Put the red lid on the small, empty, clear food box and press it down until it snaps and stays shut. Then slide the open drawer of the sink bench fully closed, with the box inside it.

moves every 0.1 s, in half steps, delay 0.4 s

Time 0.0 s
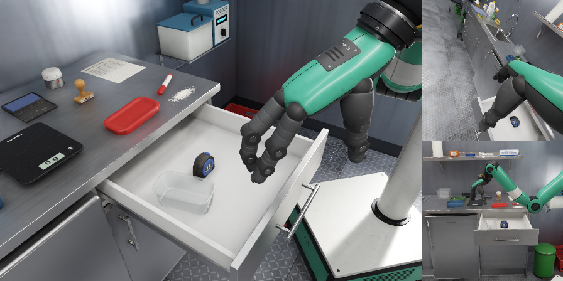C538 R531572328500600500402500482119t521486652i530630654m506630655

hold
R488504515500504500500
R469508538498508499500
R453512559497512501500
R442516570497514501500
R438518577498516499500
R437518579498516499500
R438516577497516501500
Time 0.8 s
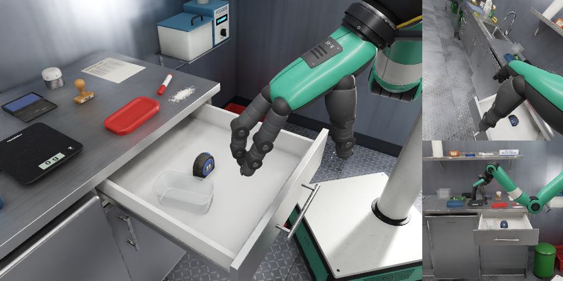C538 R527573334500600499401500486119t521486652i530630654m506630655

R437516579497516501500
R435516579497516501500
R435518579497516501500
R438518577499516502500
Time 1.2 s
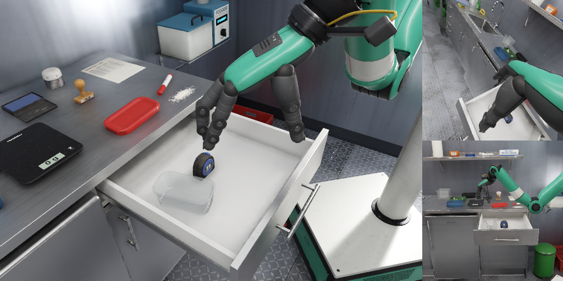C538 R513577351500600497400500498119t521486652i530630654m506630655

R437518579499516502500
R438518577497516501500
R437516579497518501500
R437516579497518501500
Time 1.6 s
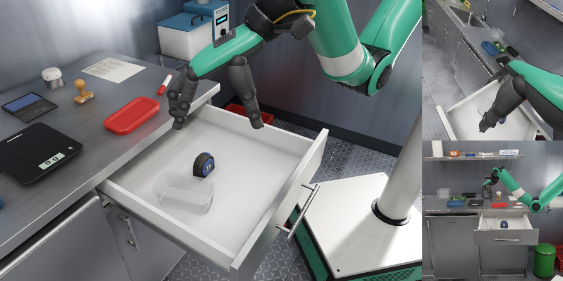C538 R499581368499600495401499510119t521486652i530630654m506630655

R435516579497516503500
R438518577497516503500
R438518577499516502500
R438518577499516502500
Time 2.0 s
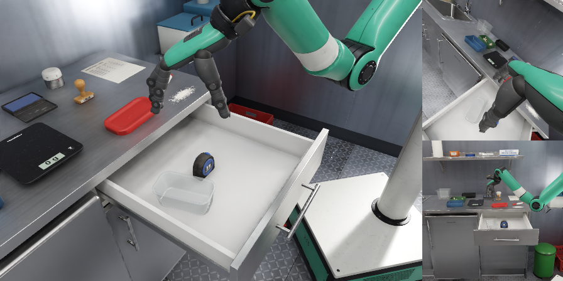C538 R485585386498600493403500523119t521486652i530630654m506630655

R438518577497516501500
R438520577497516503500
R438522577497516503500
R440528576499514502500
